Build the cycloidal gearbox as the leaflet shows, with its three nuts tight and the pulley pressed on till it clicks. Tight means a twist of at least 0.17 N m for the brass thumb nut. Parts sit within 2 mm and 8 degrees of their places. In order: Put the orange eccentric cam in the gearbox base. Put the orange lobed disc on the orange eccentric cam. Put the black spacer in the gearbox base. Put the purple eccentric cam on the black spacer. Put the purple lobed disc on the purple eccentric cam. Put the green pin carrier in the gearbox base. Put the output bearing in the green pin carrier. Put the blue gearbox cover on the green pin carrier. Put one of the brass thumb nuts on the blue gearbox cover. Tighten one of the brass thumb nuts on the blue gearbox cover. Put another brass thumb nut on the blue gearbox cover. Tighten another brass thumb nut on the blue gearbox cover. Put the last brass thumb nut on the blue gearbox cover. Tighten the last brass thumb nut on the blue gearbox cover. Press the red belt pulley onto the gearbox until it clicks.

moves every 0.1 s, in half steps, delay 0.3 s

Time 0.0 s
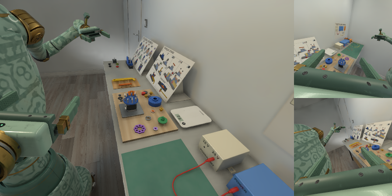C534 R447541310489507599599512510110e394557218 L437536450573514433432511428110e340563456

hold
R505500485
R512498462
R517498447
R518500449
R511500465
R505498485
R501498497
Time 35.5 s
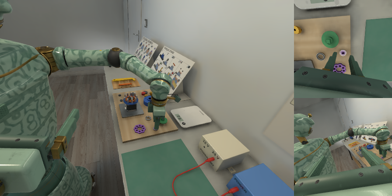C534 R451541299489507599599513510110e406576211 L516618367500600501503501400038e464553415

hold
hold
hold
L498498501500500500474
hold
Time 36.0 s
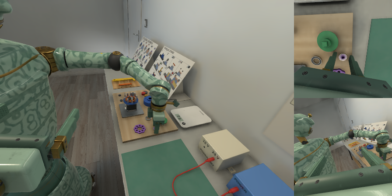C534 R451541299489507599599513510110e406576211 L516622367500600501504501400038e464555415

hold
hold
L497484502500496500500
L494456506500488500500
L484432519500474500500
L467420534500460500500
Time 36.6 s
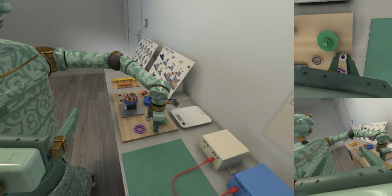C534 R451541299489507599599513510110e406576211 L516622367500600501505501400023e464554415

L455422549501450502500
L447428559501446502500
L441436565501442502500
L436444568501440502500
L436452571499438503500
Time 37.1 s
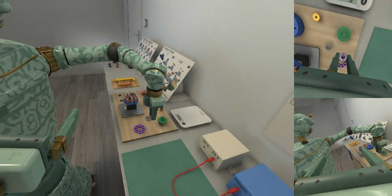C534 R451541299489507599599513510110e406576211 L509604375501600501537501407023e459544430

L433460574499436503500
L432476575501434502500
L434496572501432502500
L446518557501440502500
L467538537501456502500
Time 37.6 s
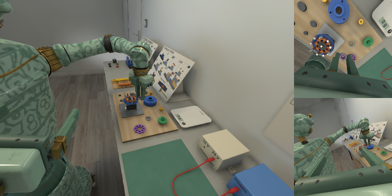C534 R451541299489507599599513510110e406576211 L492591393501600500581500441023e445541451

L483538518501474502500
L493520507
hold
hold
hold
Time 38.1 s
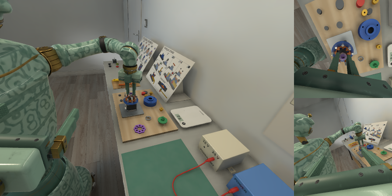C534 R451541299489507599599513510110e406576211 L482598403500600501598500478023e438546460

hold
L499500498500496500500
L499502498500494500500
L499506498
L500508500500498500500
hold
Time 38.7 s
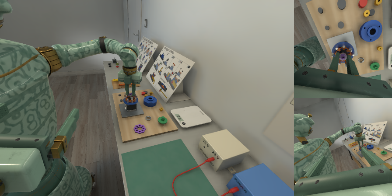C534 R451541299489507599599513510110e406576211 L482598403500600501598500480023e438546460

hold
hold
L499502498500498500500
L499506498
L500510500500498500500
L498512501
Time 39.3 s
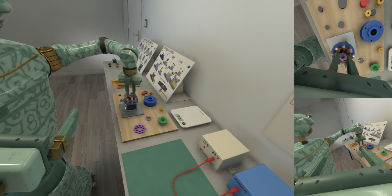C534 R451541299489507599599513510110e406576211 L482599403500600501598500481023e438547460

L498508501
hold
L500500500
hold
L498500501500500500510
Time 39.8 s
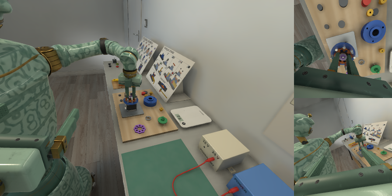C534 R451541299489507599599513510110e406576211 L482602403500600501598501483023e438548460

L498500501500500500507
hold
L500498500
L499494498
L499472498
L501450497500502500500
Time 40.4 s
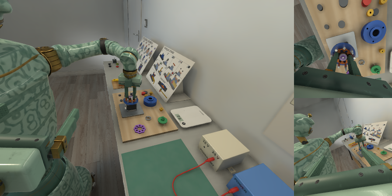C534 R451541299489507599599513510110e406576211 L482602403499600501598501483030e438548460

L506442482500510500500
L511452460500522500500
L523480431500532500500
L531510410500538500500
L533530402498538501500
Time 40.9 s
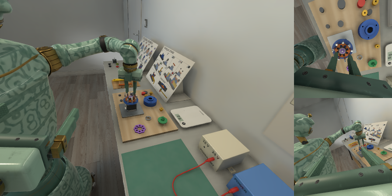C534 R451541299489507599599512510110e406576211 L484591399500600501597501475030e441543456

L532540400498538501500
L533550404499536498500
L529558414499534498500
L520560438499528498500
L512556462499522498500
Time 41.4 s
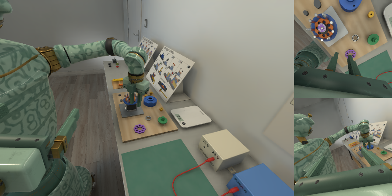C534 R451541299489507599599513510110e406576211 L493599374499600501583501444030e457545436

L506534482
hold
hold
hold
L498518501498500501540
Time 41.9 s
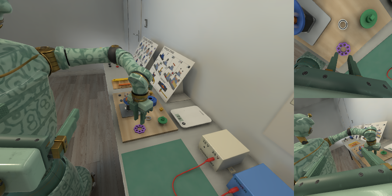C534 R451541299489507599599513510110e406576211 L496609365500600501573501431030e461550427

L500534500498500501540
L501542502500500500540
L500542500
L500538500
L498530501
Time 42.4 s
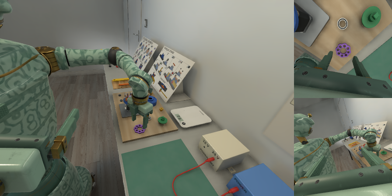C534 R451541299489507599599513510110e406576211 L496615365499600501572501431071e461554427

L498516501
hold
hold
hold
L500500500499500498476
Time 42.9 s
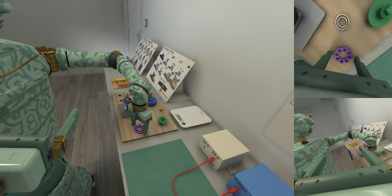C534 R451541299489507599599513510110e406576211 L496622365499600501572501431071e461558426

hold
L498498501500500500500
hold
L500484500500498500500
L498460501500496500500
L497434507500490500500
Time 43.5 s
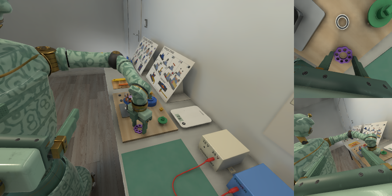C534 R451541299489507599599513510110e406576211 L496622365500600501572501431058e461558427

L493418516500482500500
L487412529500472500500
L482416544501464502500
L478426559501456502500
L475438570501450502500
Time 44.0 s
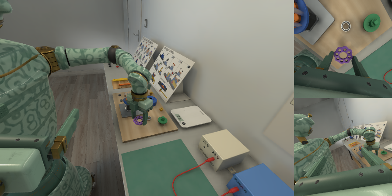C534 R451541299489507599599513510110e406576211 L495605368501600500581500442058e459549431

L470454577501444502500
L469468583501440502500
L469484587501438502500
L470498584501438502500e446504564
L473512571500444500500
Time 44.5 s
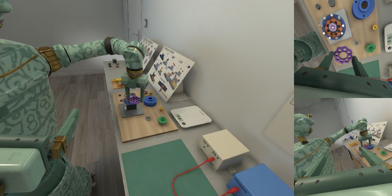C534 R451541299489507599599513510110e406576211 L488590387500600500599500486058e449543447

L481522549500454500500
L489522528501470502500
hold
L498500501500498500500
hold
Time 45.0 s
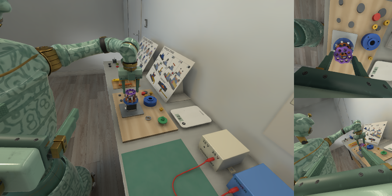C534 R451541299489507599599513510110e405576211 L482593402500600500595500530058e439546459

hold
hold
L500504500
L500508500
L500516500
L500520500
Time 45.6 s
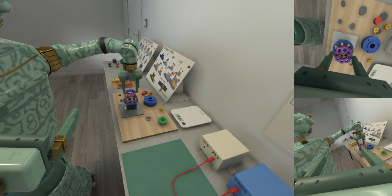C534 R451541299489507599599513510110e405576211 L482593402500600500595500531058e439547459

hold
L497502499
L497500499
hold
hold
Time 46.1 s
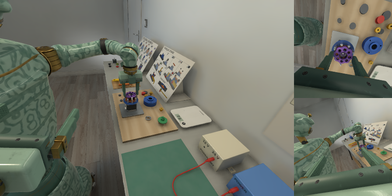C534 R451541299489507599599513510110e405576211 L483597402499600500595500531058e439548459

hold
L500504500
L500510500
L500508500
hold
hold
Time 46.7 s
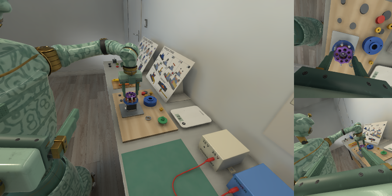C534 R451541299489507599599513510110e405576211 L482598402499600500595501531058e439549459

L498500501498500501510
L498500501498500501507
hold
hold
hold
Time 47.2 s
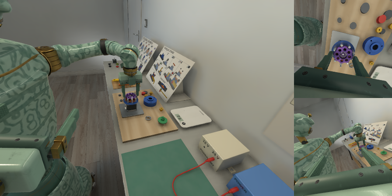C534 R451541299489507599599513510110e405576211 L482599402499600499595501531065e438549459

hold
L502480499506506501469
L505460497511512503500
L525460487518530503500
L548476475526546505500
L566492466528556504500
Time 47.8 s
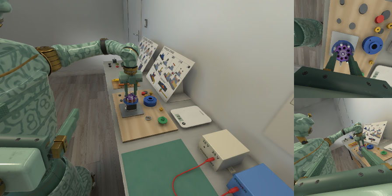C534 R451541299489507599599513510110e405576211 L483595402499600503596501527034e440546458

L576504460527560498500
L581512457525560494500
L584518453524560492500
L587522451521562489500
L586526453520562487500
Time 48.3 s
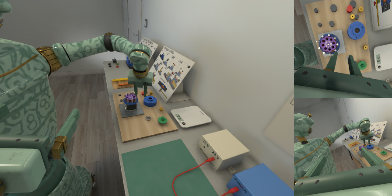C534 R451541299489507599599513510110e405576211 L501593394505596526598501478034e455537437

L583528456520560483500
L575528458521556480500
L554524469518546479500
L533518482512534481500
L515510493506518487500
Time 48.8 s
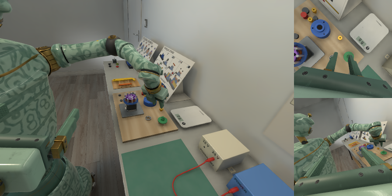C534 R451541299489507599599513510110e405576211 L523599382532588536572502431034e462539419

hold
hold
hold
L500520500494508506500
L500540500491516512500
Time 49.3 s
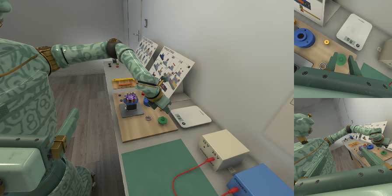C534 R451541299489507599599513510110e405576211 L527602380545582535561501421034e462541418

L499550503493514511500
L501548502496506505500
L499538498498502501500
L497526499
L498512501
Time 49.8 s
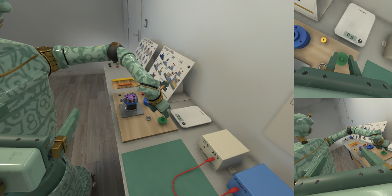C534 R451541299489507599599513510110e405576211 L528612380542586528554501416034e462547421

hold
hold
hold
L499498498500500500475
hold
hold
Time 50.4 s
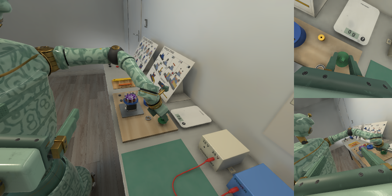C534 R451541299489507599599513510110e405576211 L528615380542587527553501415034e463550421

hold
L498484501
L498456501
L497426502500502500500
L495406503
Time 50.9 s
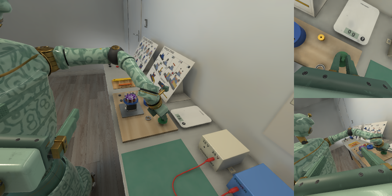C534 R451541299489507599599513510110e405576211 L528614380542587528553501415018e463549421

L492398505500502500500
L488396507500504500500
L483400511501504502500
L475400513501506502500
L468402517500506500500
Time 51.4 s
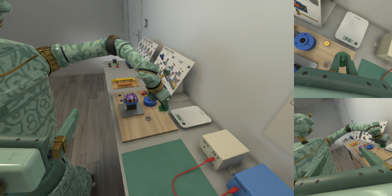C534 R451541299489507599599513510110e405576211 L526591381543587526552500414018e460535424

L460408523500506500500
L450416529500508500500
L438428536501510502500
L428446543501512502500
L419472548500514500500
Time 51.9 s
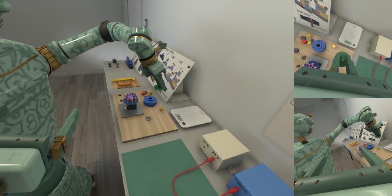C534 R451541299489507599599513510110e405576211 L517566386544587523546500411018e452521432

L417502549500514500500
L419532548501514502500
L428558543501512502500
L441576534499510503500
L455590526499508503500e470546547
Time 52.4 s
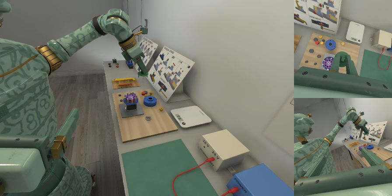C534 R451541299489507599599513510110e405576211 L496561397547586517534500406018e438521452

L467598518500506500500
L479588511500506500500
L489570505
L494546501
L497520499
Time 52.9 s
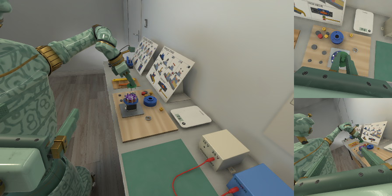C534 R451541299489507599599513510110e405576211 L485584403548587514527500404018e431533462

hold
hold
L500504500
L499508498
L499510498
L498508501
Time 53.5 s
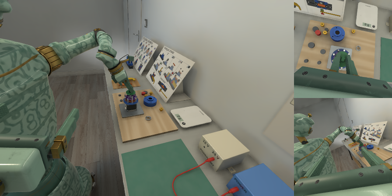C534 R451541299489507599599513510110e405576211 L484591403548587513526500404018e432536463

L498510501
L500510500
hold
hold
hold
